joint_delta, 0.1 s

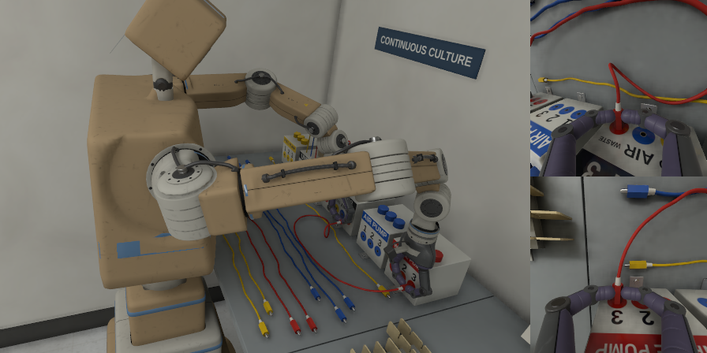R joints 106 16 -127 59 -68 28 44, 506 -280 34, 0 0 -100, 0 100 0, 6, tips 0 -12 129, 0 11 129. L joints 100 -1 -118 58 -41 28 73, 501 -10 33, 5 -44 -90, 0 90 -44, 6, tips 0 11 129, 0 -11 130. Torso joints 422. Base. Camera -55 -773 635, 33 83 -46, 94 -34 7

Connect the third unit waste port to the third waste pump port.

R497486490471504513488494t500521483i500469472 L497491492470503514493494t500478483i500533470 B500500500
